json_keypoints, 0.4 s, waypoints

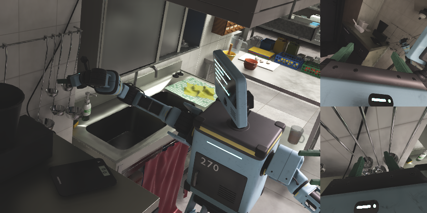R 335 -760 166, 5 -92 -39, -100 -6 1, 58. L 274 345 257, 63 -77 -7, -74 -63 26, 110. Camera 1466 417 936, -77 -44 -46, -56 81 17
{"right": {"points": [329.1, -649.8, 212.8, 374.1, -757.7, 165.2, 296.0, -762.3, 166.1]}, "left": {"points": [198.5, 438.1, 265.3, 226.5, 304.8, 273.9, 322.1, 386.1, 240.0]}}

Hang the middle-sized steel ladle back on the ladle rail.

{"right": {"points": [316.2, -605.1, 232.5, 380.1, -700.7, 175.7, 291.4, -717.6, 176.2]}, "left": {"points": [198.3, 438.4, 265.3, 226.2, 305.0, 273.9, 321.9, 386.3, 240.0]}}
